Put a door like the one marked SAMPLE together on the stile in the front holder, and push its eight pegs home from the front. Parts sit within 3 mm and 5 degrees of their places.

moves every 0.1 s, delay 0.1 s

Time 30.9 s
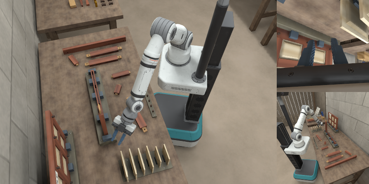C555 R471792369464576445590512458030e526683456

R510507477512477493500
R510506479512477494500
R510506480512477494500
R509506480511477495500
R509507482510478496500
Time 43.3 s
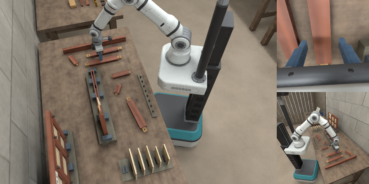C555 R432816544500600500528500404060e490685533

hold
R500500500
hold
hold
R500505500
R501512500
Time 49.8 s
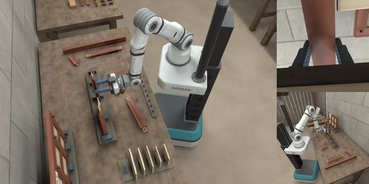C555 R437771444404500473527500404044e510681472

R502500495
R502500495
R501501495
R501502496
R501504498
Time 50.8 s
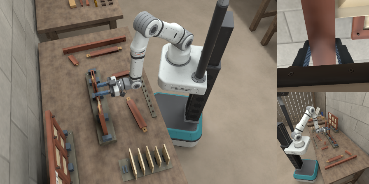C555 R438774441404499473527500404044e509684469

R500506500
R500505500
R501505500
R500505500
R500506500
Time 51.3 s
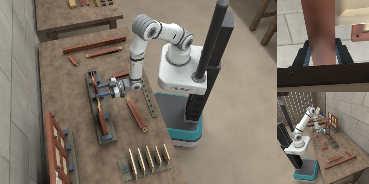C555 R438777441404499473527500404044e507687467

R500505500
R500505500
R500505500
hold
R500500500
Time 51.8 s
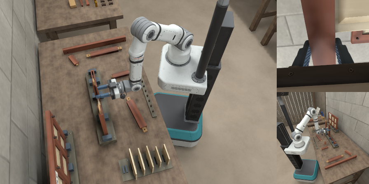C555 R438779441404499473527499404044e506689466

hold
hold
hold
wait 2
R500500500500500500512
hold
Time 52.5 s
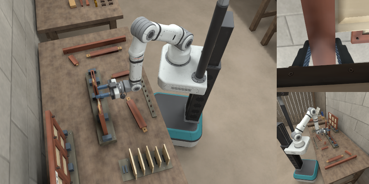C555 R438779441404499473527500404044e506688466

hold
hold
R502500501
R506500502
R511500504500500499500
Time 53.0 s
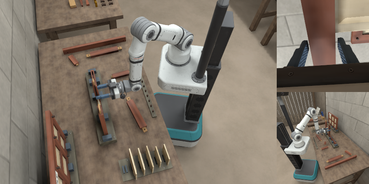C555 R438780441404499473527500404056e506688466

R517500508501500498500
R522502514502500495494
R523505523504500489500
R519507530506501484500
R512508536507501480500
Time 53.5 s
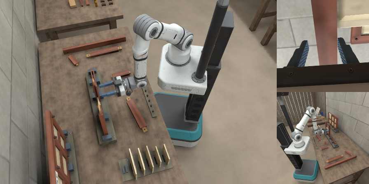C555 R448781448404511473527500404056e511681471

R506508537508501478500
R501506538507501478500
R500504537506501479500
R500506537506502480500
R503509539507502479500
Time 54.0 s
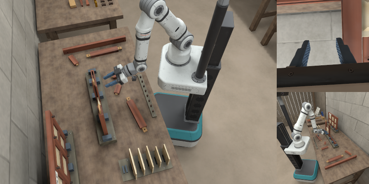C555 R450784466414547478526502403050e519666492

R510517541507501477500
R517525543508501475500
R523532544509500473500
R525534543509500473500
R523532542508500473500
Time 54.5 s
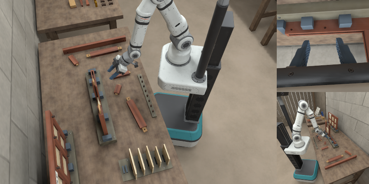C555 R457796487441580488526505404050e521662505

R520530540507500472500
R517528539507499472500
R515525537506498473500
R512521531504498477500
R509517524503499482500
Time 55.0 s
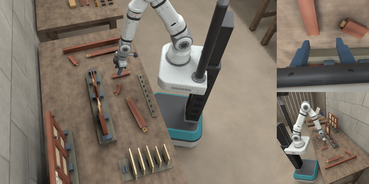C555 R467810507483599497530502405050e510667513

R506512516503499488500
R504509510502499492500
R503506505
hold
R500501499
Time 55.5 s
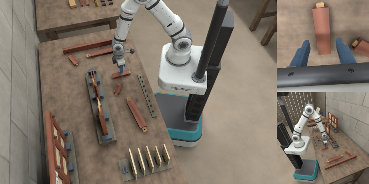C555 R469815513500600500532500405050e505671515

hold
hold
hold
R500500500
R500504500
R500509501
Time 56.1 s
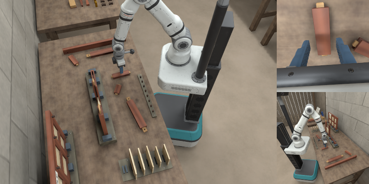C555 R469815513499600500532500405050e504671515

R501516501
R500520500
R500521500
R500518500
R501513500
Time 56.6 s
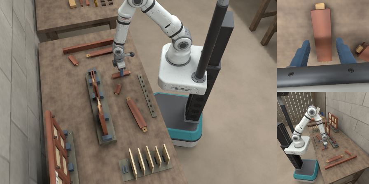C555 R469824513499600500532500405050e496677515

R500508500
hold
R500501500
hold
R501500500500500500476
hold
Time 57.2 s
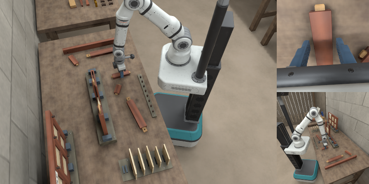C555 R469827513499600500532500405050e495679515

R500500500
hold
hold
hold
R500497500
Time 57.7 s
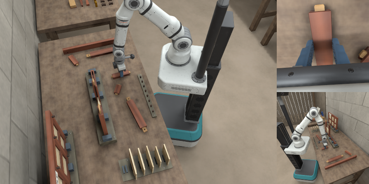C555 R469827513499600500532500405035e495679515

R500491500
R500481500
R501471500
R501469500
R500475500
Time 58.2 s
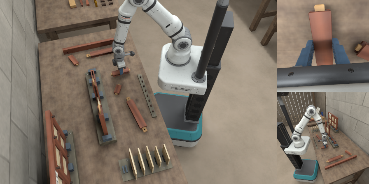C555 R469817513499600500532500405035e503672515

R499485500
hold
hold
hold
R500498497500499501500
R499495493500497503500
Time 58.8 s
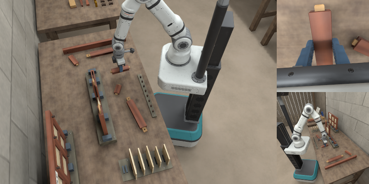C555 R469813513499600500532500405035e506669515

R498490486499493507500
R496487480498490510500
R496483474498487514500
R494479468498484517500
R492469456500476524500
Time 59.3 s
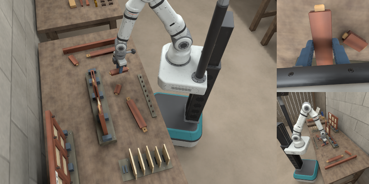C555 R467807504483599496546505411035e516664511

R489461445501471530500
R489460445503472529500
R490464451504477526500
R489467457505481524500
R489467457505482524500
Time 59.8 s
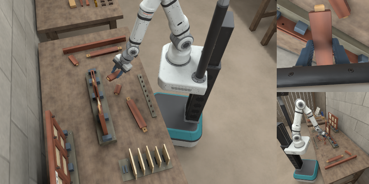C555 R462790480445582485570536439035e532658504

R490466456506483524500
R492466457507484524500
R495468458509485525500
R498469458510486525500
R498469457511488525500
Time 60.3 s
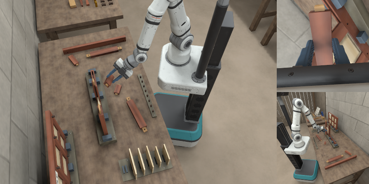C555 R458773458421556475561571465035e537657497

R497468457511490526500
R497466457511492527500
R496465456511495527500
R494465457511498526500
R492468459510500525500
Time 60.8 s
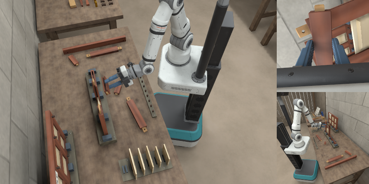C555 R457756436407522472526596489035e537661484

R488476466508501520500
R484484474505501514500
R481494484503500508500
R482502491
R488508496
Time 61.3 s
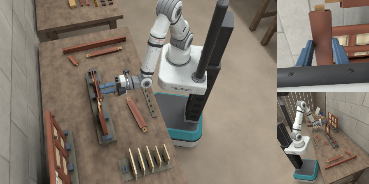C555 R449748423403500474500600500035e532667474

R494509498
R499508500
R500505500
hold
hold
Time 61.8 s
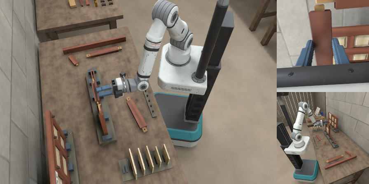C555 R447751422403500474500600500035e530670472

hold
R501501500
R502502501
R502503501
R501504500
R500505500
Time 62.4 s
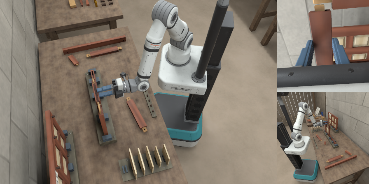C555 R447753422403500474500600500035e529670471

R500506500
R500506500
R500506500
R500506500
R500505500
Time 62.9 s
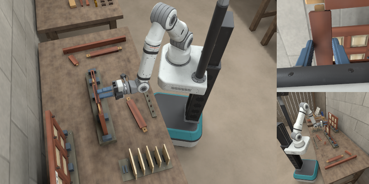C555 R447756422403500474500600500035e528672469

R500503500
R500501500
hold
hold
R500507500
R500515500
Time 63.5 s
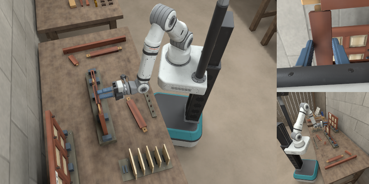C555 R447757422403500474500600500035e527673468

R500527500
R500535500
R500540500
R500540500
R500532500
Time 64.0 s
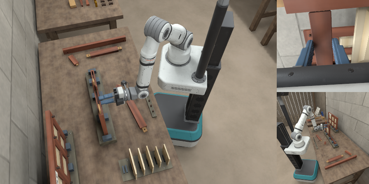C555 R447774422403500474500600500035e519685458

R501521500
R500510500
hold
R500500500
hold
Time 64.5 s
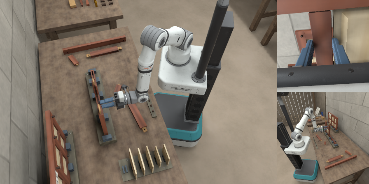C555 R447780422403500474500600500035e517690455

hold
R500500500
R500502500
R500504500
R500505500
R500506500
R500506500
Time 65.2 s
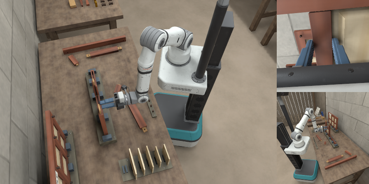C555 R447782422403500474500600500035e516692454

R500505500
R500504500
R501504500
hold
R500500500
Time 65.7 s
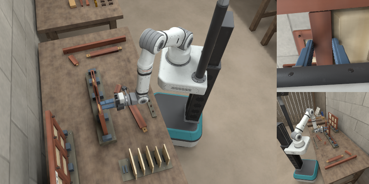C555 R447784422403499474499600500035e516694453

hold
hold
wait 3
R500500500500500500510
R500500500500500500506
hold
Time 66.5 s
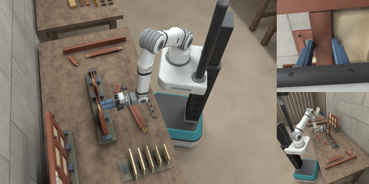C555 R447784422403500474500600500036e516693453

hold
R501500500
R503499501
R506500501
R511500501499499499500
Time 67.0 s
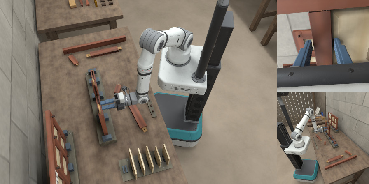C555 R448784422403500474500600500041e516693453

R516501499499498496489
R520502493497496491500
R520504486496495485500
R518506478494493480500
R515506472494491477500
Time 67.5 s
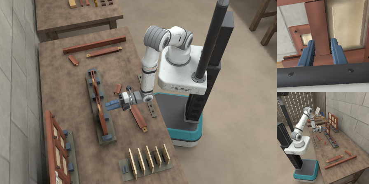C555 R456785418406513468515599496030e523686455

R514507469494491475500
R514506469495491475500
R516506469496492476500
R515506470498493476500
R516506469499493477500
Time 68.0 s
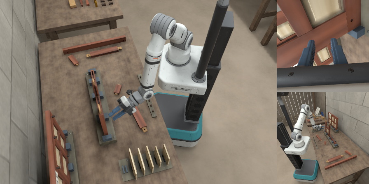C555 R464789403424545453554583492030e529677462

R515506470500493477500
R516505470502493478500
R516505471503493479500
R517505470504493480500
R517506471506494480500
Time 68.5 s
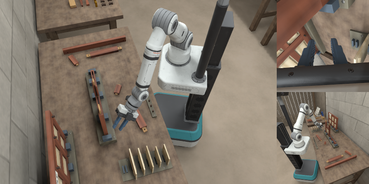C555 R472791388452570447582557501030e529675464

R517505471508494481500
R517504471510495483500
R518504470512495484500
R518505470514495485500
R517505471515495487500
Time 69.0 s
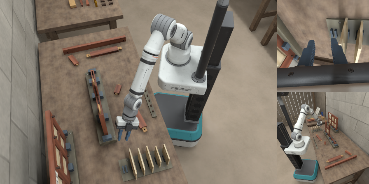C555 R480794373481588457595528516030e527682456

R516504472516496489500
R515504472517497491500
R515504472517498493500
R514504473516499495500
R513503476515500497500
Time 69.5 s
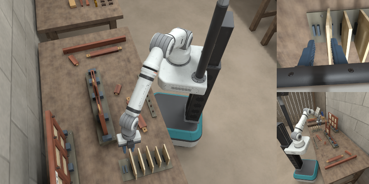C555 R488796358498599484596506526030e527700441

R510504481512500499500
R507505486508500500500
R503504492504500500500
R501503497
R500501499
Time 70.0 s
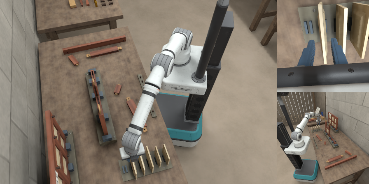C555 R492798351500600500596500526030e528714433

hold
hold
hold
R500506501
R500513501
R500523500
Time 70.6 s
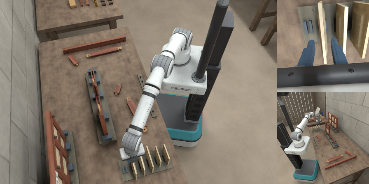C555 R492800351500600499596500526030e527715433

R500527500
R500528500
R500523500500500500500
R500516500
R500510500
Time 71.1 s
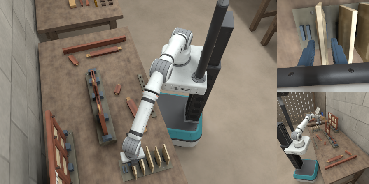C555 R492812351500600500596500526030e527721431

hold
hold
hold
R500500500500500500478
hold
hold
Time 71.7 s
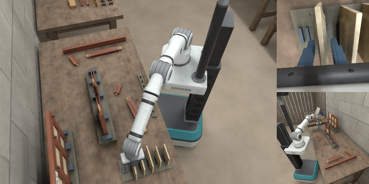C555 R492814351500600500596500526027e526722431

hold
hold
hold
R500497500
R500494500
R500488500
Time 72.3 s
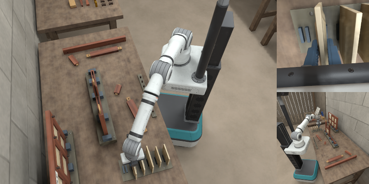C555 R492813351500600500596500526015e527721431

R500483500
R500482500
R500485500
R500491501
hold
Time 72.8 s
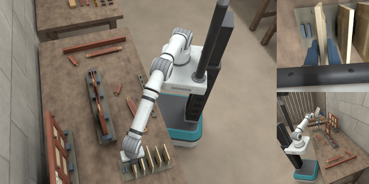C555 R492806351500600500596500526015e527718432

hold
hold
R497494505501500500500
R494487512501499499500
R488475523502499499500
R484467532503499498500
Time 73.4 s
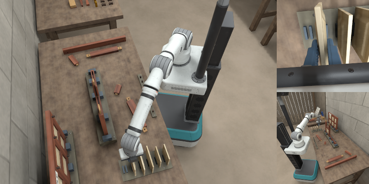C555 R489801356501600501596499527015e526712435

R480459539504499498500
R478456543504499498500
R477454544503499498500
R477454545
R477454544501500499500
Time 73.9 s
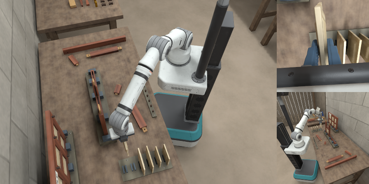C555 R479780376504600505596495529015e522693449

R477453544501500499500
R477453544
R476454544500500500500
R476454543499500500500
R477454543498501501500
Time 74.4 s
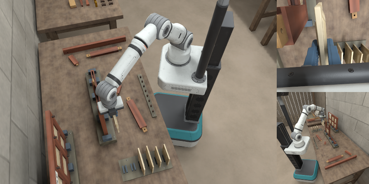C555 R467757399504600505596494529015e521678466

R476454543498501501500
R476455543498501502500
R475458539498501502500
R475463533498501502500
R475474522499501502500
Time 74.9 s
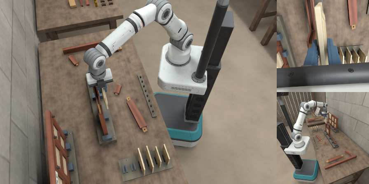C555 R455735419502600500596498527015e522669481

R476486511
R480497503500500501500
R486504499
R493505499
R498504499
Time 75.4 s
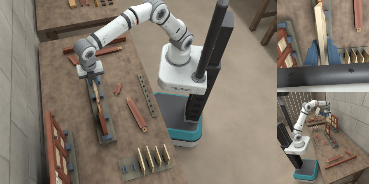C555 R446733422500600500596500527015e518671480

R500502499
hold
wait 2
R501501500
R501503500
R501504500
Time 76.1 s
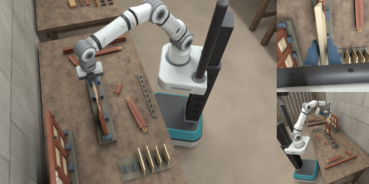C555 R446734421500600500596500527015e518671480

R500505500
R500505501
R500505501
R500505500
R500505500
